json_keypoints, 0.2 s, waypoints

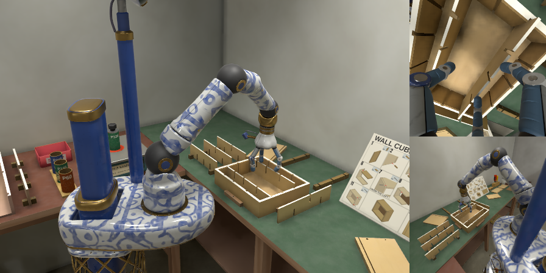R 438 312 107, -3 -2 -100, 84 54 -4, 92, tips 0 -54 147, 47 27 147, -47 27 146. Base. Camera 216 -1082 838, -2 92 -40, 100 1 -1
{"arm": {"points": [441.1, 314.8, 227.1, 390.2, 281.9, 109.3, 484.9, 342.4, 105.1], "thumb": [0.0, -54.4, 146.8], "index": [46.6, 27.5, 146.6], "middle": [-46.8, 27.1, 146.3]}, "base": [0.0, 0.0, 0.000]}

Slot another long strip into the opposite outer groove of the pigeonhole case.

{"arm": {"points": [440.7, 314.4, 204.0, 389.3, 281.6, 86.4, 484.0, 342.1, 81.8], "index": [47.0, 26.9, 146.1], "middle": [-47.1, 26.6, 146.5]}, "base": [-1.0, 0.0, 0.000]}
